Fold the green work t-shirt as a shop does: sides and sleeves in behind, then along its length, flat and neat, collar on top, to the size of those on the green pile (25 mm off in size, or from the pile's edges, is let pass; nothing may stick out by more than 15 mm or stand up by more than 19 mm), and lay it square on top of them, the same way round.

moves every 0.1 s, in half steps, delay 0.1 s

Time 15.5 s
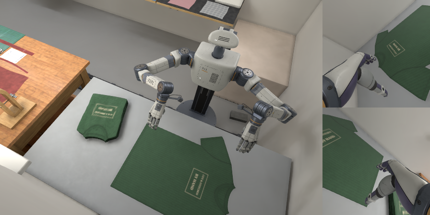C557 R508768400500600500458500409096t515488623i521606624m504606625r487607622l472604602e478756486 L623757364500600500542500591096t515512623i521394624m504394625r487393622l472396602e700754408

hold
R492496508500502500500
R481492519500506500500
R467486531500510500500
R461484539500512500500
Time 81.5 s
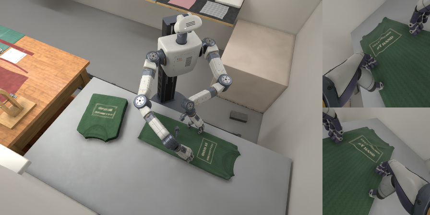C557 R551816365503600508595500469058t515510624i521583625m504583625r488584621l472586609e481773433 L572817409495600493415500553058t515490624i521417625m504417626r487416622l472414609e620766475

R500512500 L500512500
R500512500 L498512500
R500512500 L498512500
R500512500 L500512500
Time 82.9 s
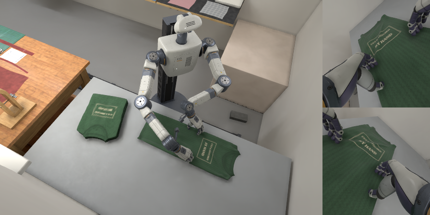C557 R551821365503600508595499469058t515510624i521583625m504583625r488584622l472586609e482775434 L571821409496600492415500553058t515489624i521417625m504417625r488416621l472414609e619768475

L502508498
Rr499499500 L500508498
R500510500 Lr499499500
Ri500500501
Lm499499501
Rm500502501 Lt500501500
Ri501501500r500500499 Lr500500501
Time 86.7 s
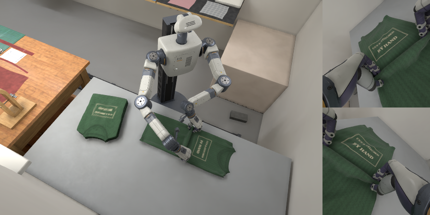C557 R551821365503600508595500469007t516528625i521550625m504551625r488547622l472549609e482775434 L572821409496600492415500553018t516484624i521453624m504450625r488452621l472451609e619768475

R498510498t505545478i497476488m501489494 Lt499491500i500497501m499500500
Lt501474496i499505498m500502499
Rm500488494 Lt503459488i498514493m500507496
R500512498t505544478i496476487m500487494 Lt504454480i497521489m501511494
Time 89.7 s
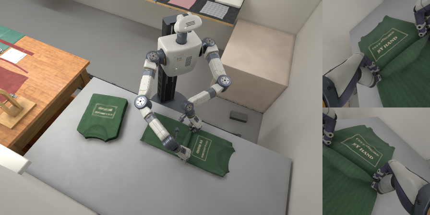C557 R551820365503600508595499469003t517532625i522550626m505551626r488548622l472549609e482775434 L571821409495600492415500553002t517470624i521453625m505453625r488452621l472451609e619768475

R498486498 L502484498
R498476498 L500476500
R500470500m500486493 L500470500
R500466500 L500468500
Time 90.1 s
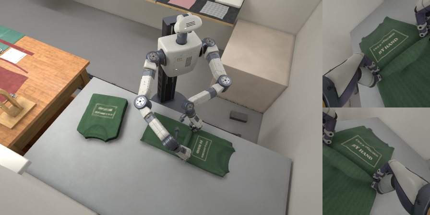C557 R551817365503600508595500469003t517532625i522550626m505551626r488548622l472549609e482774433 L571817409495600493415500553002t517469624i521453625m505453626r488452621l472451609e620766475

R500466498 L500466500
R500464498 L500464500e504464498
R500462500 L500462500e502450496
R500458500 L500460500
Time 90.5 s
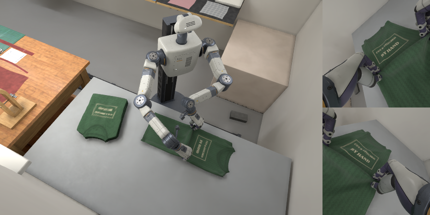C557 R551810364503600508595500469003t517532625i522550626m505551626r488548622l472549609e481770433 L571810409495600492415500553001t517469624i521453625m505453626r488453621l472451609e620760474

R498460500 L500460502
R500458500 L500458502
R500458500e502488500 L500458500e500462500
R500458500e502474496 L500456500e498450500
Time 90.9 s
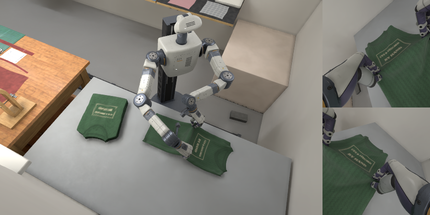C557 R551801364503600508595500469003t517532625i522550626m505551626r488548622l472549609e482767432 L571801409495600493415500553001t517469624i521453625m505453626r488453621l472451609e620754474

R500458500 L500456500e496456500
R498456500 L500458502e500470502
R500458500 L500460502502502500500e500464504
R500458498 L500458500e496454504
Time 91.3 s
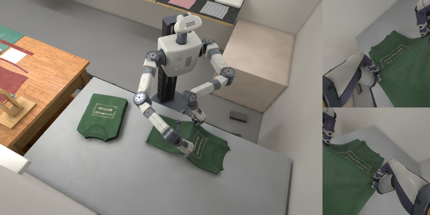C557 R551793365503600508595500469003t517532625i522550626m505551626r488548622l472549609e482762431 L571793410495600493415500553001t517469624i521453625m505453626r488453621l472451609e620746475

R500458500 L500458500500500500500e494456504
R498460500 L500458500e494472502
R500460500 L500460500e498478504
R500464500 L500462500e496468506
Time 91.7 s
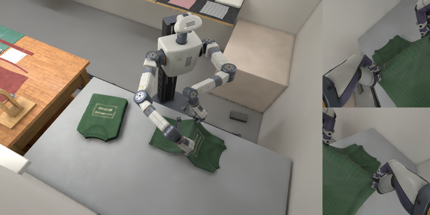C557 R550784364503600508595500469003t517532625i522550626m505551626r488548622l472549609e483757431 L571784409495600493415500553001t517469624i521453625m505453626r488453621l472451609e619739476

R500466500 L500466500e494460508
R498468500 L500466500e494466506
R500468500 L498468502
R500472500500500502500 L500472502
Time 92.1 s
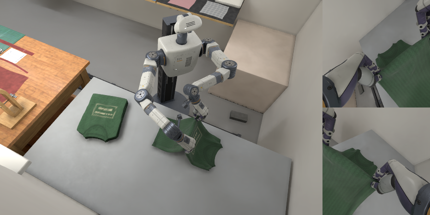C557 R550777364503600508595500469003t517532625i522550626m505551626r488548622l472549609e484753431 L571777409495600493415500553001t517469624i521453625m505453626r488453621l472451609e618732477

R500476500 L500476500
R500478500 L500480500
L500488500
hold
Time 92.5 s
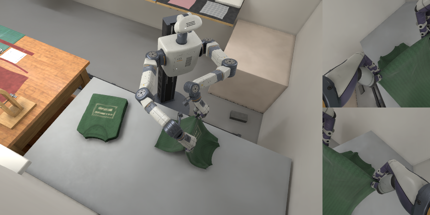C557 R551772364502600508595500469003t517532625i522550626m505551626r488548622l472549609e486751430 L571772410495600493415500553001t517469624i521453625m505453626r488453621l472451609e618730477

L500500500
R500500498
hold
hold
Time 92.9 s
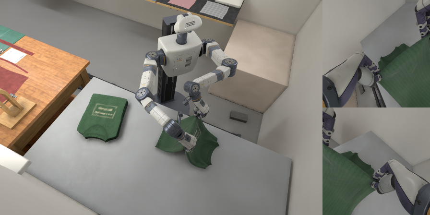C557 R550772364502600508595501469003t517532625i522550626m505551626r488548622l472549609e486751430 L571772410495600493415500553001t517469624i521453625m505453626r488453621l472451609e618730477

hold
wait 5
R500496500 L500494500
R500486500e500488500 L500486500e498484502
R500474502e500476500 L500474500e500472502
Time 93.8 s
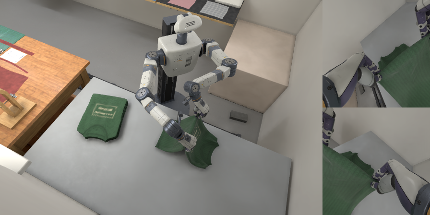C557 R550771364502600508595501469003t517532625i522550626m505551626r488548622l472549609e486750430 L571771409495600493415500553001t517469624i521453625m505453626r488453621l472451609e618729477

R500462502e500464500 L500464502e500462500
R500454502e500456500 L500454502e500456500
R500446500e504450500 L500446500e498452500
R500446500e502450500 L500446500e498452500
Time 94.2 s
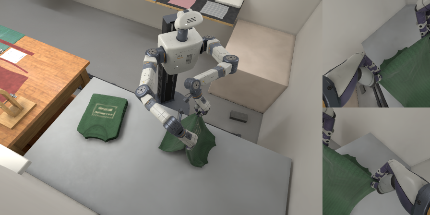C557 R550762364502600508595500469003t517532625i522550626m505551626r488548622l472549609e486741430 L571762410495600493415500553001t517469624i521453625m505453626r488453621l472451609e618720478

R500452500e502454500 L500452500e500454500
R500458500e500456500 L500456502e500456500
R500456500e500456500 L500456500e500456500
R500454500e500456500 L500456500e500456500
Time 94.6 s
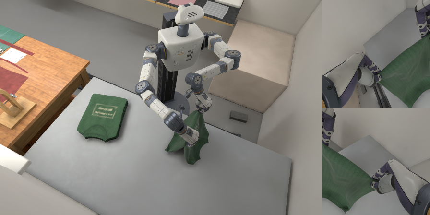C557 R550753364502600508595501469003t517532625i522550626m505551626r488548622l472549609e487732430 L571752410495600493415500553001t517469624i521452625m505453626r488453621l472451609e617711478

R500454500e500454500 L500454500e500454500
R500458500e500456500 L500456500e500456500
R500456500e500456500 L500456500e500456500
R500456500e500456500 L500456500e500456500
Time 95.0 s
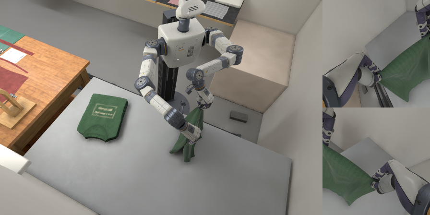C557 R550744364502600508595501469003t517532625i522550626m505551626r488548622l472549609e487723430 L571743409495600493415500553001t517469624i521452625m505453626r488453621l472451609e617702478

R500454500e500454500 L500454502e500454500
R500456500e500456500 L500456502e500456500
R500456500e500458500 L500456500e500458500
R500456500e500456500 L500456500e500456500
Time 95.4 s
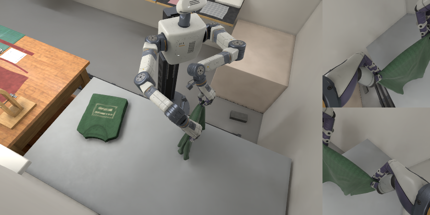C557 R550734364502600508595500469003t517532625i522550626m505551626r488548622l472549609e487714430 L571734410495600493415500553001t517469624i521452625m505453626r488453621l472451609e617693478

R500458500e498456500 L500458500e500456500
R500456500e500456500 L500456500e500456500
R500454500e500456500 L500454500e500456500
R500460502e498458500 L500460502e500458500
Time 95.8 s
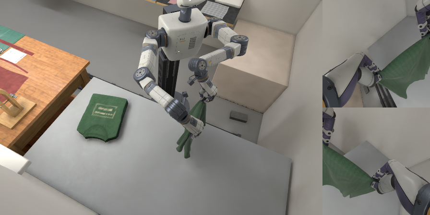C557 R550725364502600508595500469003t517532625i522550626m505551626r488548622l472549609e487705430 L571725409495600493415500553001t517469624i521452625m505453626r488453621l472451609e617684478

R500470500e496464500 L500470502e502464500
R500482500e496478500 L500482500e502476498
hold
hold
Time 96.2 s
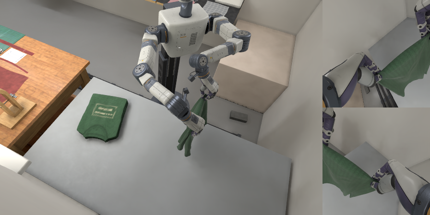C557 R551721364502600508595500469003t517532625i522550626m505551626r488548622l472549609e486700430 L571721410495600493415500553001t517469624i521452625m505453626r488453621l472451609e618679477

hold
hold
hold
L500498502
hold
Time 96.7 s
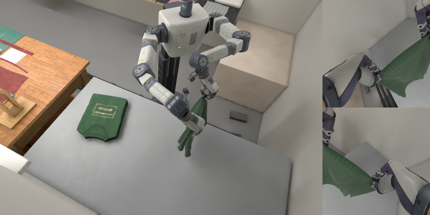C557 R550721364502600508595500469003t517532625i522550626m505551626r488548622l472549609e486700430 L571721410495600493415500553001t517469624i521452625m505453626r488453621l472451609e618679477

hold
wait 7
R502496498500502498500 L508498496500502498500
R504496496500504496500 L518498491500504498500
R508496494498508496500 L524498487498506498500
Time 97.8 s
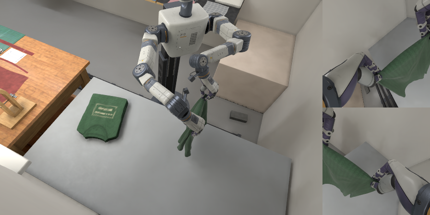C557 R551721364503600508595500468003t517532625i522550626m505551626r488548622l472549609e486700430 L572721409496600493416501554001t517469624i521452625m505453626r488453621l472451609e619679478

R512496492498510496500 L528496485498508496500
R514494492498510496500 L529496481498512496500
R514494492498512496500 L531494481498512496500
R516494492498512496500 L535496479496514496500
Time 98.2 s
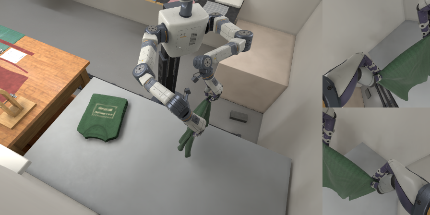C557 R553720362507600507592496462003t516532625i522550626m505551626r488548622l472549609e486700430 L578720405498600492420503560001t517469624i521452625m505453626r488453621l472451609e623679479

R516494490498514496500 L537494479496514496500
R518494489496514494500 L539494477496514496500
R518494489496516494500 L539494475496514494500
R518496489496516494500 L539494473496516494500t503459479
